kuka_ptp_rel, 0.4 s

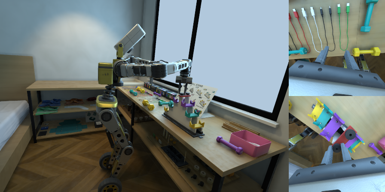R joints 100 59 -89 93 -85 99 -29, 464 -325 250, 1 0 -100, 89 -46 1, 26. L joints 115 58 -114 108 -79 84 39, 420 270 211, 0 0 -100, -14 -99 0, 52. Torso joints 409. Base. Camera -77 -1226 471, 27 93 -25, 96 -26 8

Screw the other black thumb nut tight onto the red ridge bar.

R: PTP_REL {A1 1.52, A2 0.06, A3 -2.07, A4 0.00, A5 0.70, A6 -0.77, A7 46.11}
R: GRIP(0.1)
